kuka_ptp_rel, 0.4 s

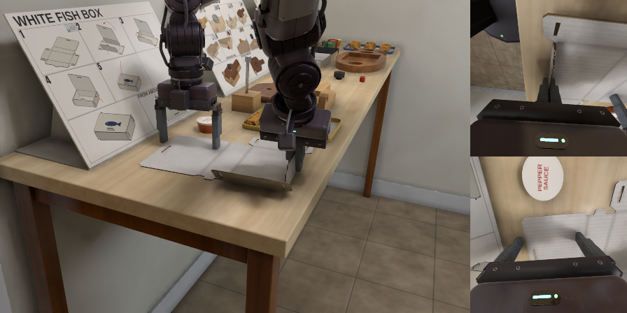R joints 64 8 -82 31 -71 -15 26, 581 -138 14, -3 1 -100, -99 13 3, 109. L joints 75 17 -121 95 -32 -7 63, 355 -54 20, -6 -42 -91, 99 -14 0, 2. Torso joints 873. Base. Camera 337 664 342, 16 -90 -40, -98 -19 2

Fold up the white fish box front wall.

R: PTP_REL {A1 -1.18, A2 4.57, A3 1.11, A4 9.70, A5 -1.26, A6 -2.62, A7 4.57}
R: GRIP(110.0)
L: PTP_REL {A1 0.22, A2 0.27, A3 0.10, A4 0.72, A5 -0.15, A6 -0.38, A7 0.20}
L: GRIP(0.3)
